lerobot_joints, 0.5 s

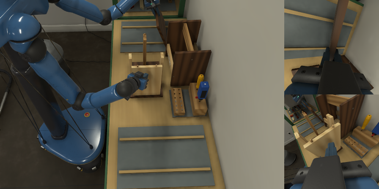R joints 16 18 116 59 -101 -46, 565 -162 264, 44 75 -50, 86 -51 0, 0. L joints 25 41 81 9 -102 68, 663 452 198, 36 1 -93, 93 0 36, 16. Torso joints 715. Base. Camera 527 -1026 1278, 1 59 -80, 100 -2 0
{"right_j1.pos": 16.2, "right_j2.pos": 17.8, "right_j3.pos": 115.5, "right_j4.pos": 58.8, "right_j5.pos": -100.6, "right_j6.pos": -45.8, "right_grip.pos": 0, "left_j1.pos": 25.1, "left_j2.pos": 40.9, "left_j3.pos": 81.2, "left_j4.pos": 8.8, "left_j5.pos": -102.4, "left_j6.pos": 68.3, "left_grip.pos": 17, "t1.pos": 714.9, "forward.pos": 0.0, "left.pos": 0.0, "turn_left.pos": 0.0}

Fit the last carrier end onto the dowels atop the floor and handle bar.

{"right_j1.pos": 16.5, "right_j2.pos": 17.6, "right_j3.pos": 115.8, "right_j4.pos": 59.0, "right_j5.pos": -100.7, "right_j6.pos": -45.8, "right_grip.pos": 0, "left_j1.pos": 24.5, "left_j2.pos": 42.5, "left_j3.pos": 82.8, "left_j4.pos": 7.8, "left_j5.pos": -106.0, "left_j6.pos": 67.7, "left_grip.pos": 0, "t1.pos": 714.9, "forward.pos": -0.2, "left.pos": 0.1, "turn_left.pos": 0.0}
